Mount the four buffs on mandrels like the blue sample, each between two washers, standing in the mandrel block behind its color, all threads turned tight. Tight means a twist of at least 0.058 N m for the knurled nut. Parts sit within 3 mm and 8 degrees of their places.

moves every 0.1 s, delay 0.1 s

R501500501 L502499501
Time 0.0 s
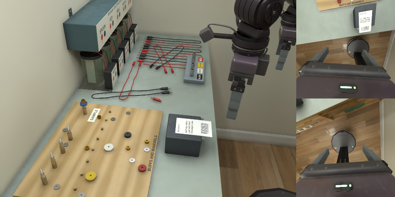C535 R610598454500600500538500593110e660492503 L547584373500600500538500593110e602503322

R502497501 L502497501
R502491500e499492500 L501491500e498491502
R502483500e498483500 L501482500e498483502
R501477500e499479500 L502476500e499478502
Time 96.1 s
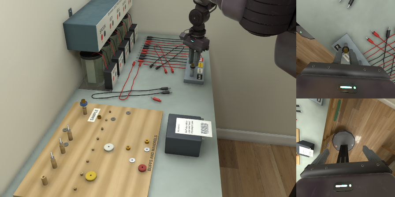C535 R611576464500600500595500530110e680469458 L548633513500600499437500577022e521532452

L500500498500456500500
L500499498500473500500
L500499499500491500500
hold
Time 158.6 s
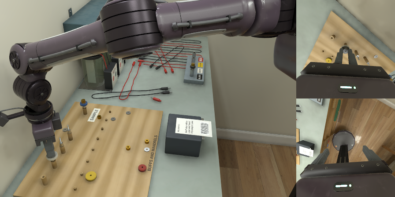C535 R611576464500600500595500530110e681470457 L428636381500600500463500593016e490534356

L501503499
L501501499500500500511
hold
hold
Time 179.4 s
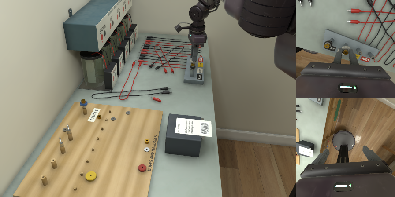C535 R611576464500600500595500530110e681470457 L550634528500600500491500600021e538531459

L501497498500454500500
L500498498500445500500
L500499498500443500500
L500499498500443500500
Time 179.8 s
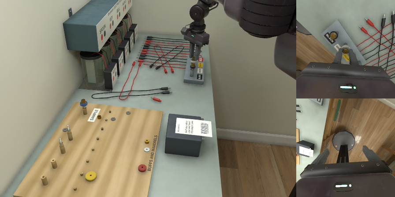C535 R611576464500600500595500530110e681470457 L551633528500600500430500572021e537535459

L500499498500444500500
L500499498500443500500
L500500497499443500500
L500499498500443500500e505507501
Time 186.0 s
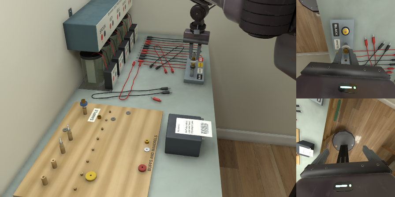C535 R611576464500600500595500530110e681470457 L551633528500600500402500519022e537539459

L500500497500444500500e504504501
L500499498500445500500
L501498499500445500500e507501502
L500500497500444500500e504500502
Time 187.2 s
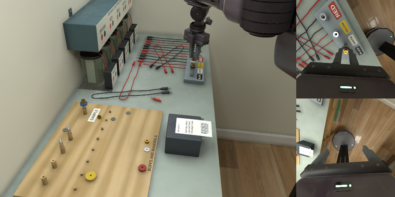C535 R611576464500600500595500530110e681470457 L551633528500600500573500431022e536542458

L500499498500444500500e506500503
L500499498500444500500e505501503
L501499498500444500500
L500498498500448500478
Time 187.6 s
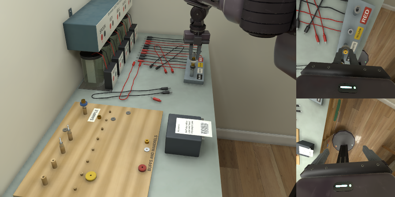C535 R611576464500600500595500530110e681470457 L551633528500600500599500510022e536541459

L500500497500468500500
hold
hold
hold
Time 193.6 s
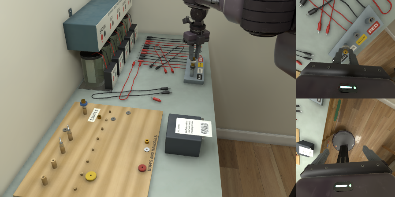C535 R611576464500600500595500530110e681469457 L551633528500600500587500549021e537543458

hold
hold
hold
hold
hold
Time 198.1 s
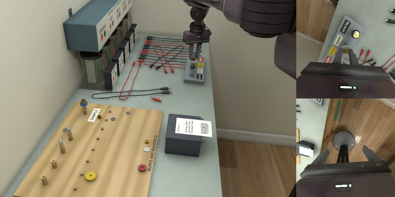C535 R611576464500600500595500530110e681470457 L550633528500600500410500456022e536542459

L501499498500444500500e506499503
L501499498500444500500
L500499498500444500500e505502502
L499499497500444500500
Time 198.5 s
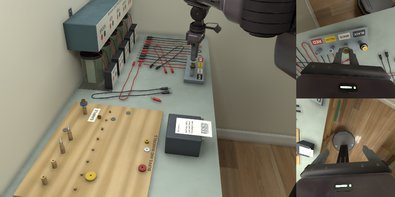C535 R611576464500600500595500530110e681470457 L551633528500600500475500403022e536541459

L500499498500445500500e505500501
L500500497500444500500
L501498498500444500500e505501501
L500499497500444499500e504499503
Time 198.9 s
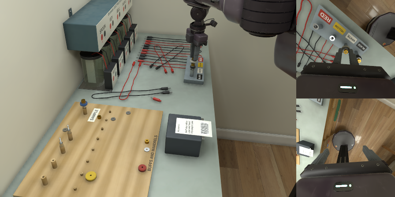C535 R611576464500600500595500530110e681469457 L551633528500600500547500412022e536542459

Re499501501 L500499498500444500500e505500502
L500500497500444500500e504502503
L501499498500444500500e505502501
L500498498500444500500e505500501
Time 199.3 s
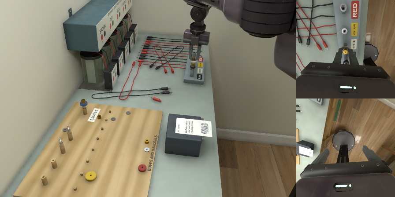C535 R611576464500600500595500530110e681470457 L551633528500600500598500478022e536541459

L500499497500444499500
L499499498500448499478e504504502
L499500498500468500500
L501499498500489500500
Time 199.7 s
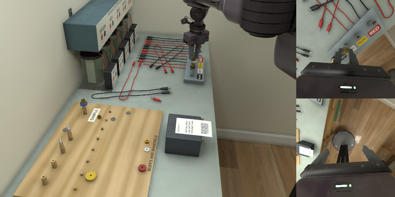C535 R611576464500600500595500530110e681470457 L551633528500600500584500554022e536542458

hold
hold
hold
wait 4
L501499497
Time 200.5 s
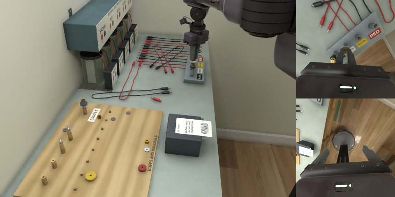C535 R611576464500600500595500530110e681470457 L551633528500600500582500557012e536542458

hold
hold
L501502497500524500500
L501504497500548500500
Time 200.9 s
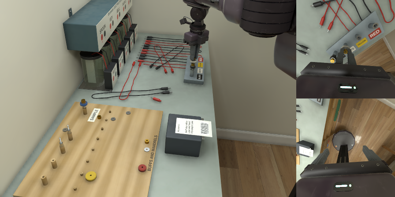C535 R611576464500600500595500530110e681470457 L551633528500600500585500553012e536542458

L501505497500556500500e507493503
L501505497500556500500e505491502
L500505497500557500500e505492503
Re499500501 L500505497499557500500e507493502
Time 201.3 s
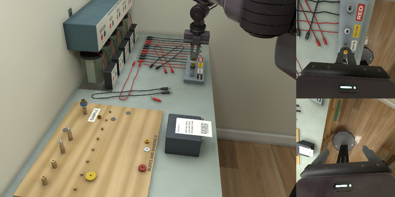C535 R612576464500600500595500530110e681470457 L551633528500600501596500472012e537538459

L500505497499557500500e508496502
L500505497500557501500e505500500
L500505497500556500500e504503501
L500505497500556500500e503503500
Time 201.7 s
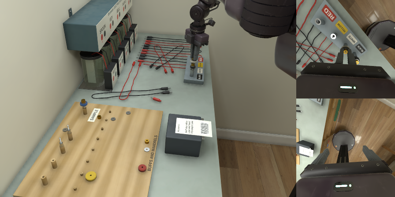C535 R612576464500600500595500530110e681470457 L551633528500600500542500409012e538534459

L500505497500557500500e503503501
L500505497500557500500e502506501
L500505498500557500500e503507501
L500505498500557500500e504504501
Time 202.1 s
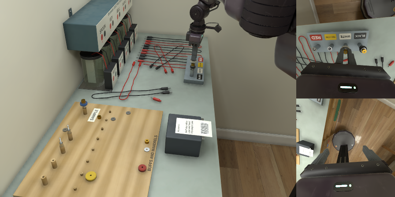C535 R611576464500600500595500530110e681470457 L551633528500600500458500409012e538534459

L500505498500557500500e504505501
L500504498500556500500e503505501
L500504498500556500500e502506502
L500504498500557500500e503504501
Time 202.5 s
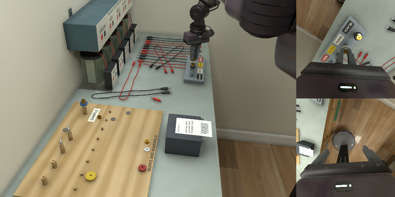C535 R611576464500600500595500530110e681470457 L551633528500600500404500472012e538534459

L500504498500557500500e503504502
L501504498500557500500e503506501
L501504498500556500500e503505500
L501504498500557499500e502504501
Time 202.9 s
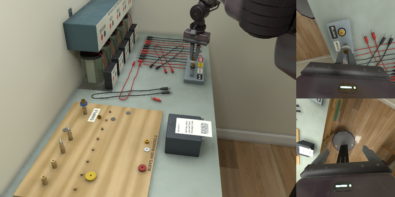C535 R611576464500600500595500530110e681470457 L551633528499600500416499554012e538534460

L501504498500557499500e502504500
L501504498500554500500e503503502
L501503497500537500500e502500502
L501502497500519500500
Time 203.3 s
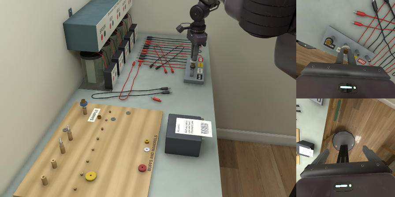C535 R611576464500600500595500530110e681470457 L551634528499600500481499598012e538533459

L501502497499513499500
L501502497499512499500
L501502497500508500500
L501502497500501500500
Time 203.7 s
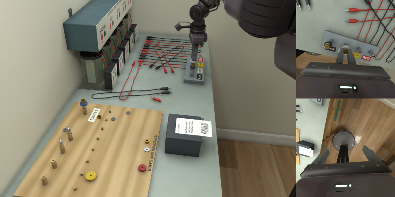C535 R611576464500600500595500530110e681470457 L551633528500600500499500600012e538532459

L501502498500485500500
L501502498500472499512
L501502498500478499500
hold
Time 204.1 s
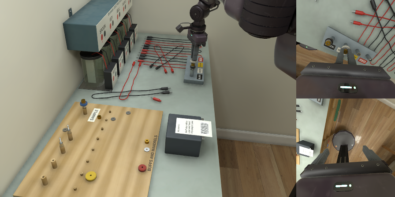C535 R611576464500600500595500530110e681470457 L551633528500600500475500597012e538533459

hold
hold
hold
hold
hold
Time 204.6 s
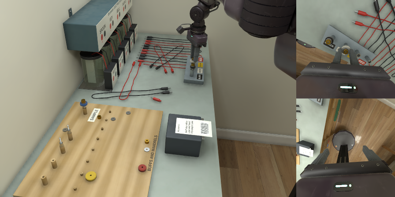C535 R611576464500600500595500530110e681470457 L551634528500600500472500596024e537534459

hold
hold
hold
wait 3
L499493499500500500503
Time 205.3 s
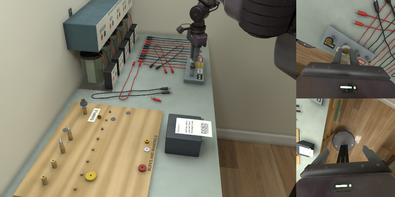C535 R611576464500600500595500530110e681470457 L551634528500600500472500596024e537534459

L499487497500498500500
L495484487500489500500
L490483475500479500500
L483484462500468500500
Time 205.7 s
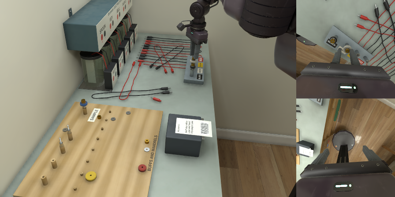C535 R612576464500600500595500530110e681470457 L550629524500600500461500592027e533530458

L478488450500461500500
L476491444500457500500
L477494442499455499500
L477497442499455499500e459500458
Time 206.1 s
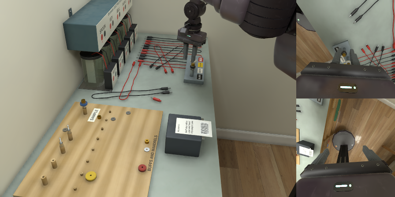C535 R611576464500600500595500530110e681470457 L540624503500600501415499553027e510527444

L476499442499455500500e465494456
L477500442499455500500e469499454
L477501441499455500500e472506450
L477502442499455500500e475508445
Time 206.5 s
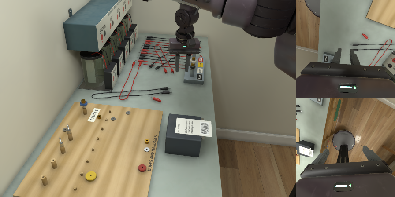C535 R611576464500600500595500530110e681469457 L528624474500600500402500478027e490528417

L477503442500455500500e482510443
L477504442500455500500e487510439
L477505442499455500500
L477507443499455500500
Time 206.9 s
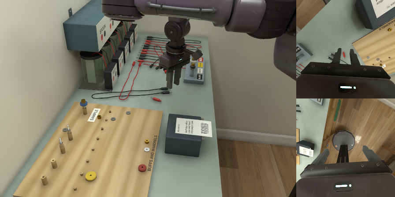C535 R611576464500600500595500530110e681470457 L519625452500600501432501426027e484531395

L477508443499455500500
L477509443500455500500
L477512444500455500500
L478515445499456500500
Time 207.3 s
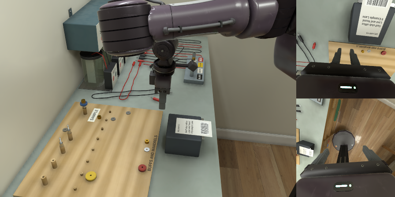C535 R611576464500600500595500530110e681470457 L507630423500600501504500400027e491537356

L479517448499458500500
L482519455500462500500
L486520464500467500500
L490520474500474500500e514501484
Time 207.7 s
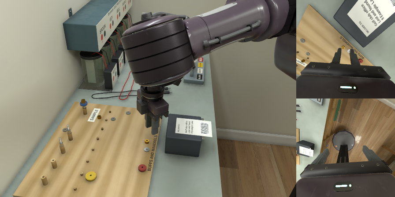C535 R611576464500600500595500530110e681470457 L500638405501600500555500416027e500536340

L493519484500480501500e507504492
L497515492500487501500
L500510496500492500500
hold
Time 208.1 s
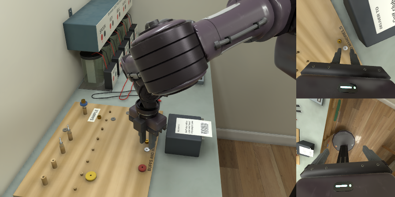C535 R611576464500600500595500530110e680469457 L497646398500600500575500434027e504537335

hold
hold
hold
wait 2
L502500501
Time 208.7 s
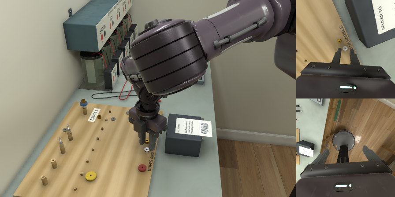C535 R611576464500600500595500530110e681469457 L497646398500600500577500436027e504537336

hold
hold
hold
L501502500
L500506501
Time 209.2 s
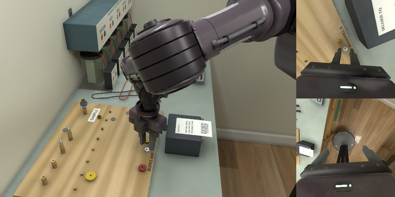C535 R611576464500600500595500530110e681469457 L497646399500600500576500436027e504537336

L500509501
L501510500
L501507499e493495510
L501504499e493493509
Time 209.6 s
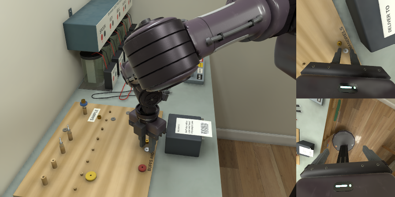C535 R611576464500600500595500530110e681469457 L497650399500600500576500436027e502537339

hold
hold
hold
L501500499500499500473
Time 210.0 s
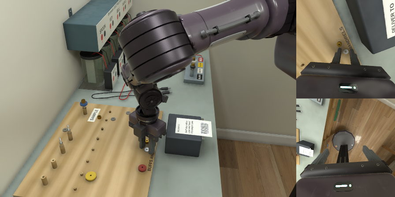C535 R611576464500600500595500530110e681469457 L497651399500600500576500436027e500535340

hold
hold
hold
hold
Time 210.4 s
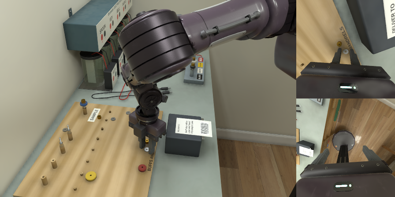C535 R611576464500600500595500530110e680469457 L497651399500600500577500436027e500535340

hold
hold
hold
L502495499
L501489499500499500500
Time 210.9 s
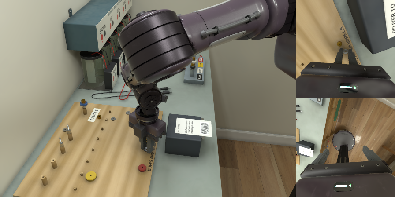C535 R611576464500600500595500530110e680469457 L497651399500600500577500436016e500535340

L498481500500493500500
L494475500500485500500
L482476498500473500500e509504492
L470480498499463500500e504508495
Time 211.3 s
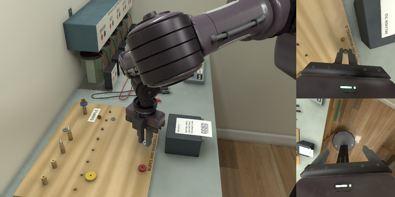C535 R611576464500600500595500530110e681469457 L494643399500600500587500450017e503535337

L463483498500459500500e501507499
L460487498500457500500e497505503
L460490497500456500500e493505509
L460491497499457500500e489497512
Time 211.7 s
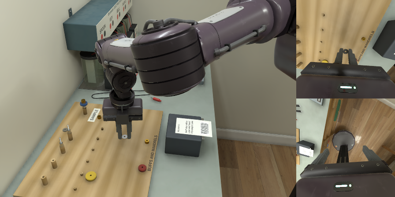C535 R611576464500600500595500530110e681470457 L477636398501600500599499513016e504538336

L459491498500457500500
L459493498500457501500
L459494497500456501500
L459495497500456500500
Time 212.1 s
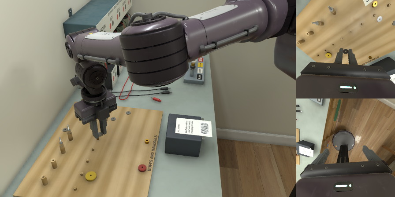C535 R611576464500600500595500530110e681470457 L458633397500600500570500572016e499537341

L460496497500458500500
L462498498500460501500
L467499498500465501500
L472500498500470500500
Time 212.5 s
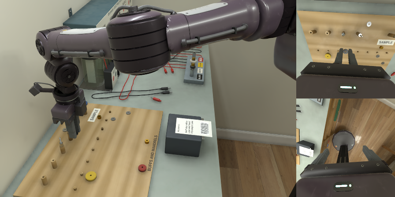C535 R611576464500600500595500530110e681470457 L440632396500600501514499599016e494537350

L478501498500476500500
L484502499500481501500
L490502499500487501500
L496502499500493500500
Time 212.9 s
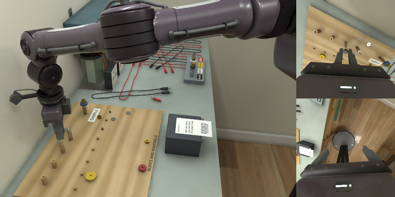C535 R611576464500600500595500530110e681470457 L431633396500600501479500598016e489537358

L500501498500497500500
hold
hold
hold
L501499500
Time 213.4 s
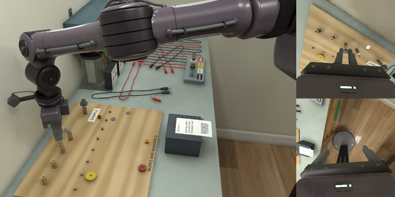C535 R611576464500600500595500530110e681470457 L430634395500600500475500597016e489536360

hold
hold
hold
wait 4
L502500500
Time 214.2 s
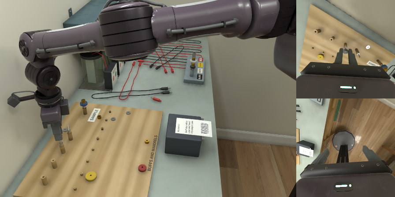C535 R611576464500600500595500530110e681470457 L430634396500600500475500597016e489536360

L502502500
L502502499
L501501499
L501502499
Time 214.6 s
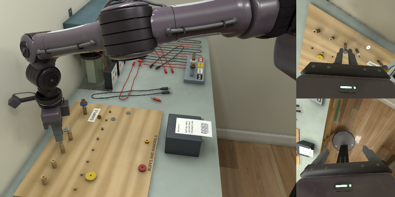C535 R611576464500600500595500530110e681470457 L430635396500600501475500597016e489536360

L501503499
L502504499
L502504499
L501504500
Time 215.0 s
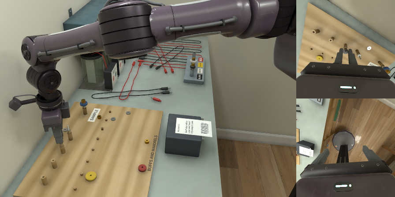C535 R611576464500600500595500530110e681470457 L430637395500600500475500597016e488536361

L501504500
L502504499
L502504499
L502504500
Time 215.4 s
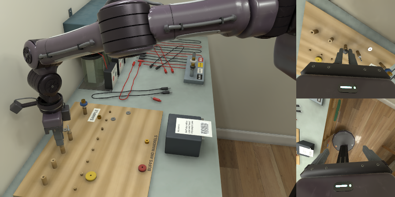C535 R611576464500600500595500530110e681470457 L430640395500600500475500597016e488536362

hold
L501500499500500500524
hold
hold
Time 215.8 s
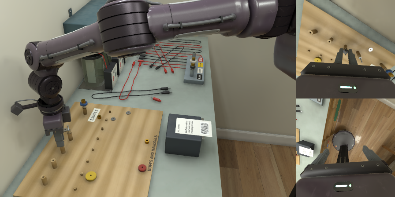C535 R611576464500600500595500530110e681470457 L430641396500600500475500597016e488536363

hold
hold
hold
hold
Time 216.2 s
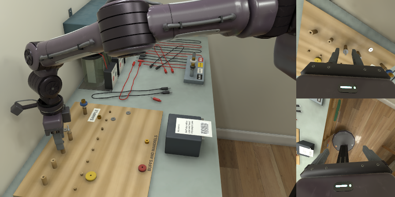C535 R611576464500600500595500530110e681470457 L430641396500600500475500597040e488536363

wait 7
L502493499
L502486499
L503478498
L507474495
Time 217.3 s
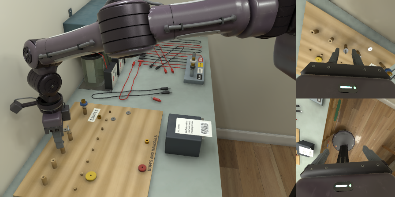C535 R611576464500600500595500530110e681470457 L430637395500600500475500597040e489536360

L518482484
L529494474500501500500
L536505467e524506460
L538513465500501500500
